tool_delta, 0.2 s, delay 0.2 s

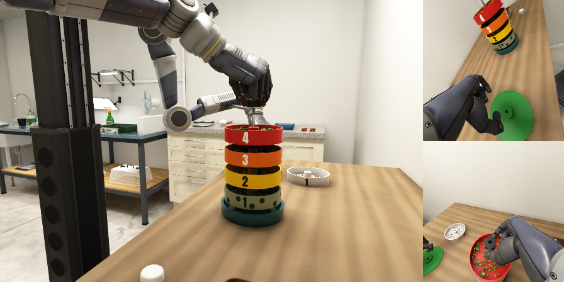R 92 5 568, 22 81 54, 93 0 -38, 12, tips 15 27 124, 15 66 125, 6 43 68, -10 40 61, -21 40 55. L 160 192 892, -2 100 -2, -26 1 96, 30, tips 16 -16 107, 16 -78 108, 6 -44 74, -10 -40 66, -21 -39 58. Base. Camera 268, 0 16 99, 100 1 0

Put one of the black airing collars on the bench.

R482539448512499484488t501515496i502486496m500500495r500501497l500500498 L521444452507514471499t500501499i500500500m500500500r500500500l500500501 B500500500
